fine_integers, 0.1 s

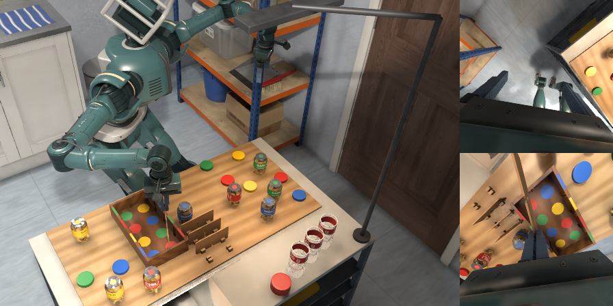R 360 -492 171, 1 0 -100, -87 -50 -1, 2. L 461 264 252, 0 0 -100, 0 -100 0, 110. Base. Camera 842 -1372 1292, -22 71 -67, 94 33 4
36001,-49199,17066,-27167,15662,-199,236,46101,26403,25238,31404,39,-6,11000,0,0,0

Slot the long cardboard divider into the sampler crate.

31663,-49194,16806,-28975,11986,-139,309,46097,26407,25242,31409,38,4,11000,-22,11,-4
